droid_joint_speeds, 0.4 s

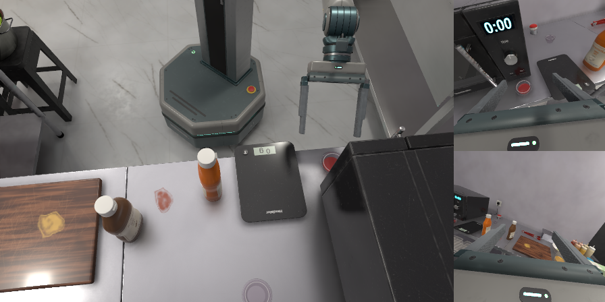R joints 15 18 -15 135 -126 56 -24, 556 -26 1188, 58 81 -7, 80 -56 20, 128. L joints -36 17 53 119 -144 49 4, 296 711 926, 67 47 -57, 58 -82 0, 124. Torso joints 838. Camera 760 788 1650, -32 -30 -90, -64 77 -3

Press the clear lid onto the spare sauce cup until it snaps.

[0.00, 0.00, 0.00, -0.01, 0.00, 0.00, 0.00, 0.00, -0.24, -0.03, 0.12, 0.00, 0.22, -0.14, -0.08, 0.00, 0.000]
